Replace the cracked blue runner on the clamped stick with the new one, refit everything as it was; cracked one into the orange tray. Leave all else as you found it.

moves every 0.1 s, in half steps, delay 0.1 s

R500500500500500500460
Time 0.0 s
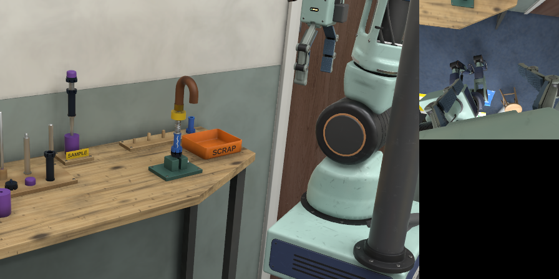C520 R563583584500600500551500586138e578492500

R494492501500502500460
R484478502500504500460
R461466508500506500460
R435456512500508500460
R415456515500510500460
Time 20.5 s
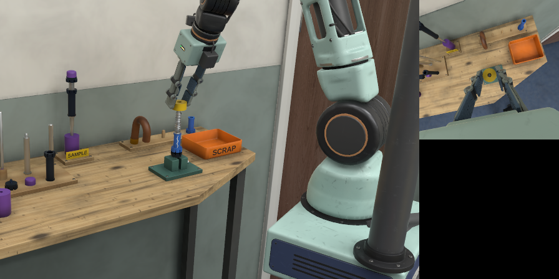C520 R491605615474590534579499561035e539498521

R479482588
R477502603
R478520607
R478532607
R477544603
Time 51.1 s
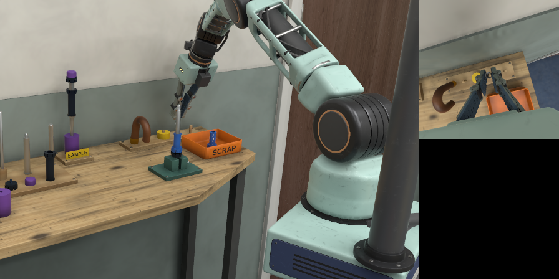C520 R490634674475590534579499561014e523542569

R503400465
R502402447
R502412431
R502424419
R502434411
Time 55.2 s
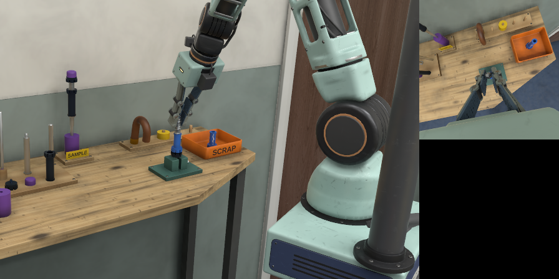C520 R491619614474590534579499561014e533502526

R500500500500500500533
hold
hold
hold
hold
hold
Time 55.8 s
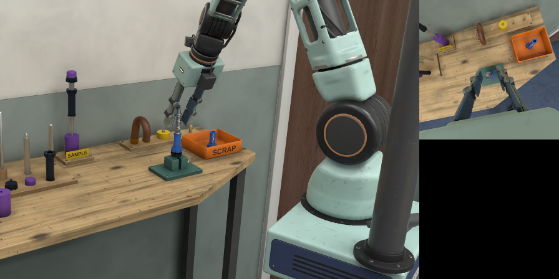C520 R491619614474590534579499561046e533502526

R500492500
R500482500
R500464500
R500444500
R495440521
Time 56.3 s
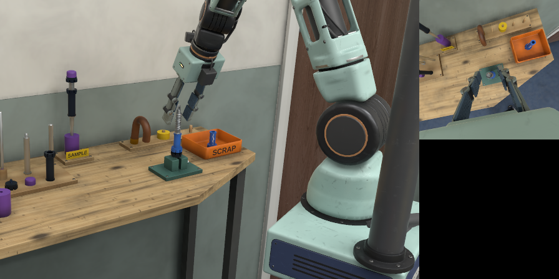C520 R491615614474590534579499561048e534501524

R489456558
R481482588
R479504598
R479520600
R479532600
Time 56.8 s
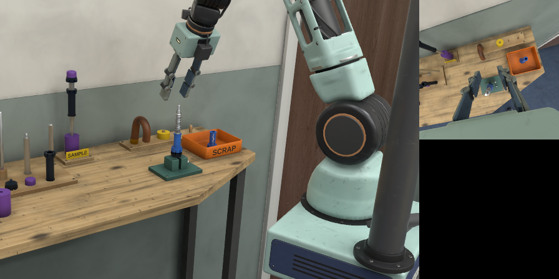C520 R488606630475591534579499561048e529505531

R480544596
R480554592e467572576
R482562584
R483572575
R487582563
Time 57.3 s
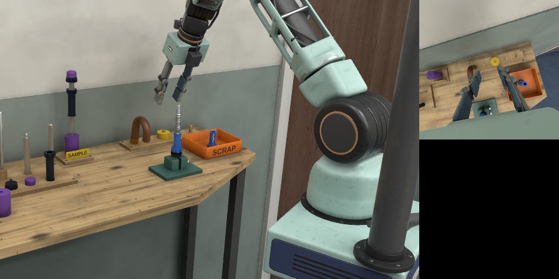C520 R483618656475591533579499561048e520524553

R491592548
R493586531
R496570517
R499550506
R500532500
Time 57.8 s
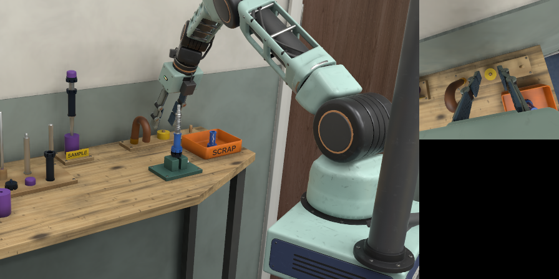C520 R480640667475591534579499561048e518542566

R500520498
R500512500
R500508500
hold
hold
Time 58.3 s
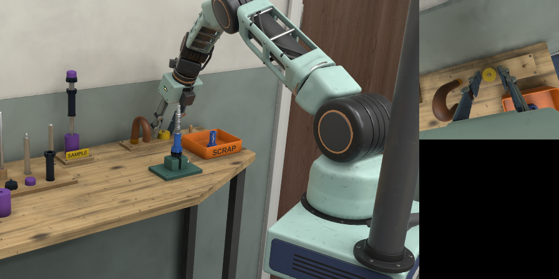C520 R480646667475590534579499561048e518544567

hold
R500500500500500500480
hold
hold
hold
hold
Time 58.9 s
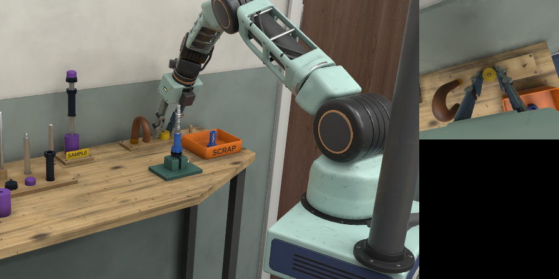C520 R480646667475590534579499561035e518544567

hold
R500488500
R500468500500500500490
R500442498
R501420494
R504404483e501450465
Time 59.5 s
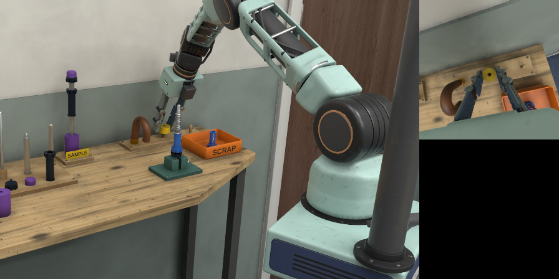C520 R480639667475590534579499561035e518541565

R506400471
R507404456
R512412444
R514418431
R516428421
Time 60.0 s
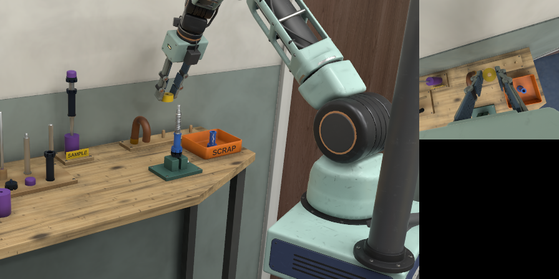C520 R482614658474590535579499561035e521524552

R519440414
R520452408
R521462402
R523474397
R522488404
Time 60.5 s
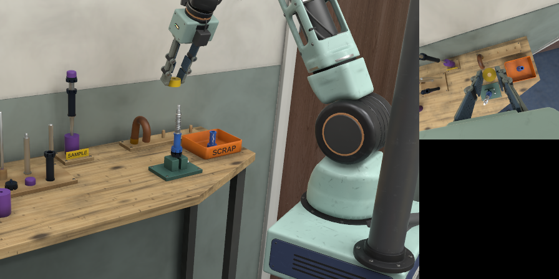C520 R487598634474590535579499561035e530505531

R516500419
R512510444
R507516467
R504514483
R501510494
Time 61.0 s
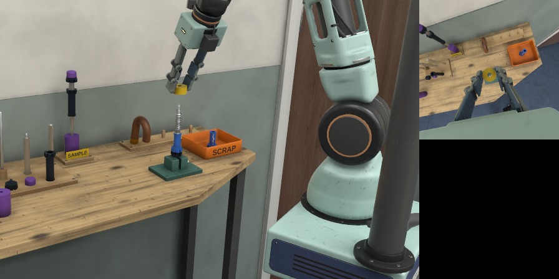C520 R491598615474590534579499561035e540497518

R500506498
hold
hold
hold
R500512500
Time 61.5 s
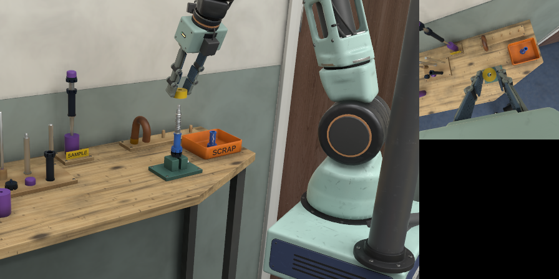C520 R491600614474590534579499561035e540497518

R500526500
R500534500
R500534500
R500532500
R502528500
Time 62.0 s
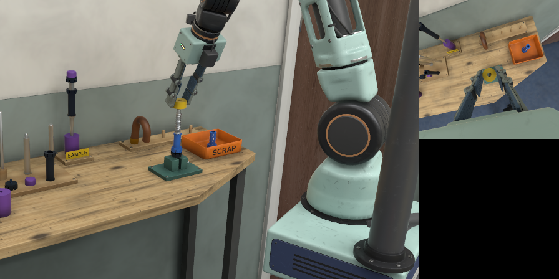C520 R491607614474590534579499561035e537498520

R502526500
R500522500
R500516500
R500510500
hold
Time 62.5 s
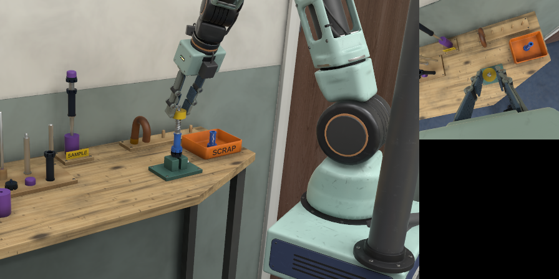C520 R491613614474590534579499561035e536500523

R500502500
hold
hold
R500500500500500500513
hold
hold
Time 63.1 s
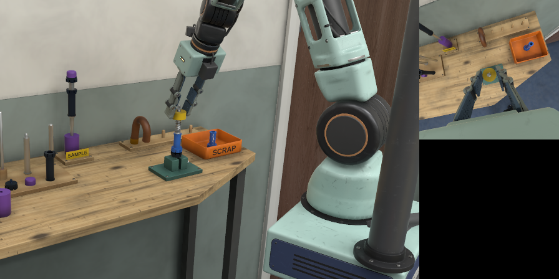C520 R491613614474590534579499561042e535500523

hold
R500498500
R500480500
R495462505e501496482
R476458530
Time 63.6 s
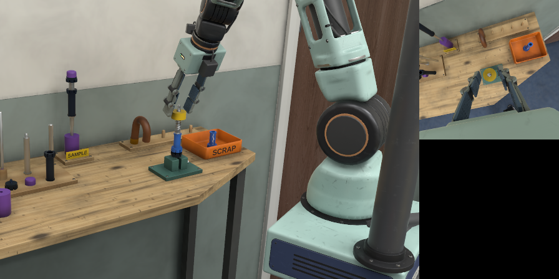C520 R491611614474590534579500561048e536500522

R453466560
R439486580
R434504583
R434520583
R434530583
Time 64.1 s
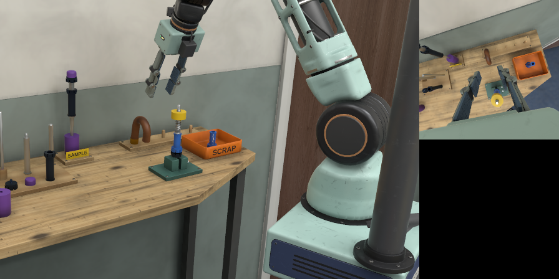C520 R477606632475591534579499561048e525508530

R439544578
R442558572
R456576555
R470592539502500502500
R485600521
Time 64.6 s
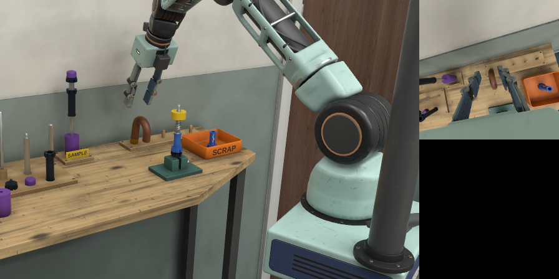C520 R463621650475591533579499561048e512528548

R495596507
R502574500e488528512
R502548500
R500526500
R500514500
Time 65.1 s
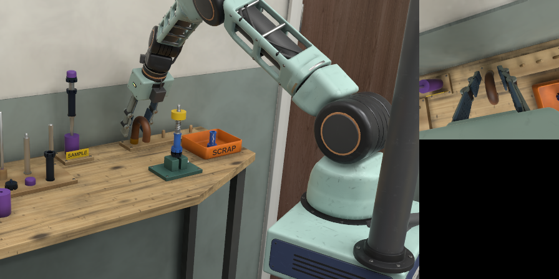C520 R462640652475591534579499561048e508539554

R500506498
hold
hold
hold
R500500500500500500460
R500500500500500500460
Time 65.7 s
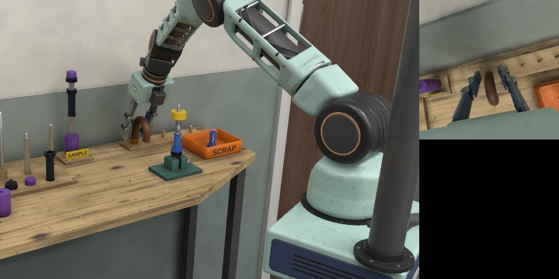C520 R462642652475590534579499561048e508539555

R500500500500500500460
R500500500500500500460
R500500502500500500469
R500500500
R500498500
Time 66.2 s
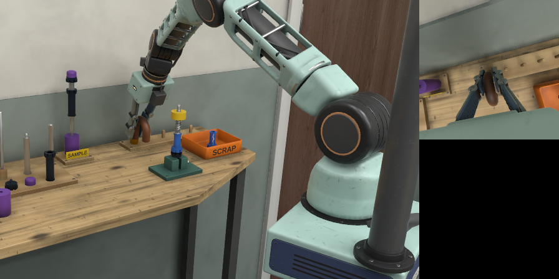C520 R462642652475590534579499561020e508539555

R500482500
R500462500
R502436498498500498500
R505418493495500497500
R512406484495500497500
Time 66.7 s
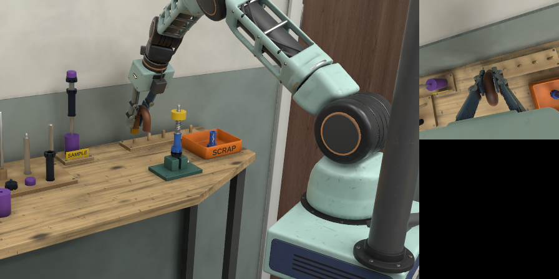C520 R462632652475591534579499561020e509536553

R519404477495500497500
R525408468495500495500
R532414459495498495500
R541424449493500495500
R548430442493500495500
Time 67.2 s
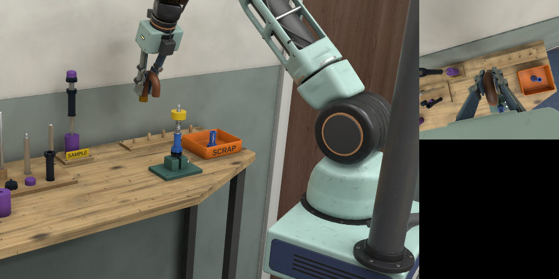C520 R469607643478593530579499562020e515522544

R551440434493500495500e532444443
R554450429493500495500
R559466424493500495500
R560478426495500495500
R551492436495500495500
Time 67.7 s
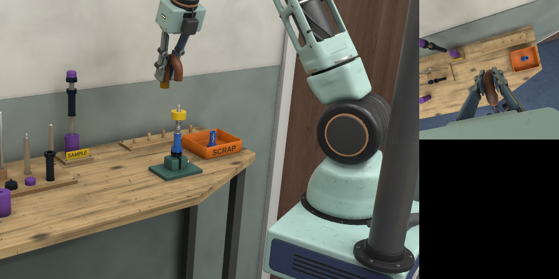C520 R483594624481595525579499561020e525506529

R539504450
R526514470495500497500
R514514484
R505512491
R501508496
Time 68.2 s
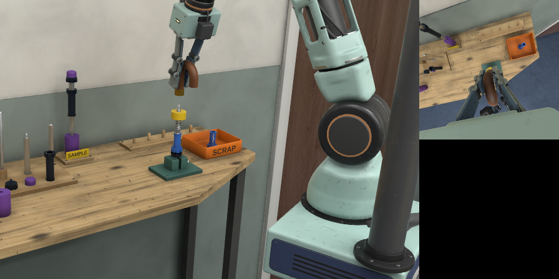C520 R491595615483596523579499561020e533500521

hold
hold
hold
R500516500500496500500
R500530500500494500500
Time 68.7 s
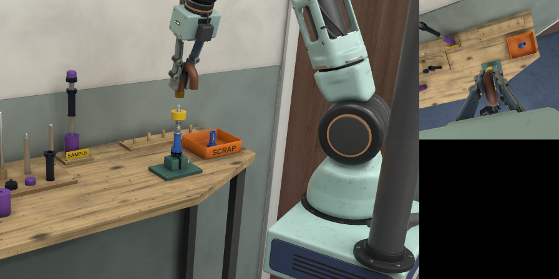C520 R491596614483596523579499561020e533500521

R500532500
R502526500
R500518500
R500512500500502500500
R500504500500516500500
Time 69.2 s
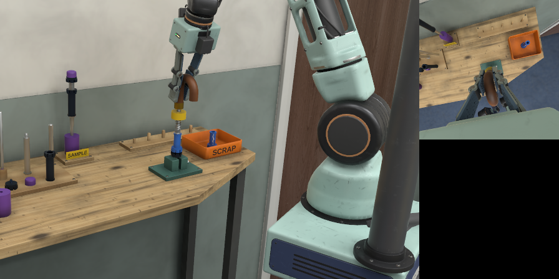C520 R491603614483596522577499563020e532501523

R500504500500530500500
R500504500500538500500
R500504500500540500500
R498504500498540500500e467514483
R498504500498536500500
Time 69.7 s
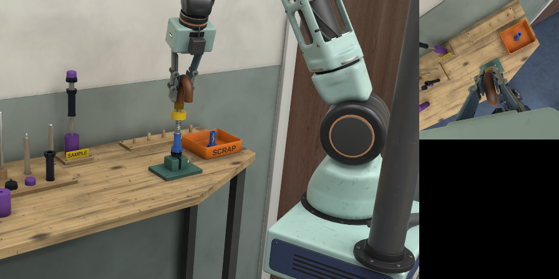C520 R491603614490596527592499538020e528502520

R500504500500522498500
R500504500500508500500
R500504500500502500500
hold
R500504500500500500526
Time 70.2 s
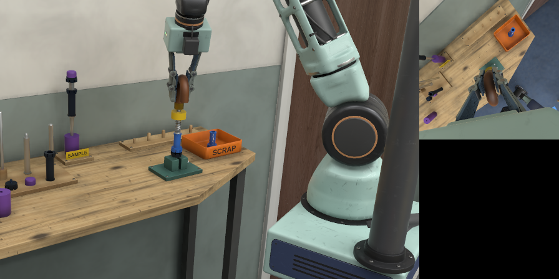C520 R491603614493596528597499525020e523504518

hold
hold
hold
hold
hold
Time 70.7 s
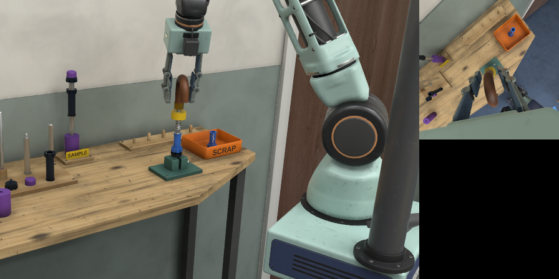C520 R491604614493596527597499525046e523504518

R500496500
R500482500
R500460500
R498430500
R500412500498498498500
R506424501491488495500
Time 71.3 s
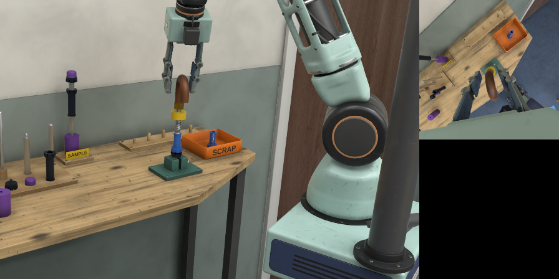C520 R491595614493596528597499525046e526503517

R514452502485478492500
R525474506482472491500
R533484507482472491500
R538494508483472493500
R538500508483472493500
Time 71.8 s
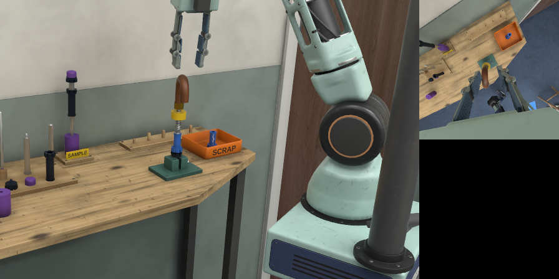C520 R496582615496599515590497543046e528503523

R531506507485478492500
R521510505489484494500
R510510500491488497500
R506508501496494499500
hold
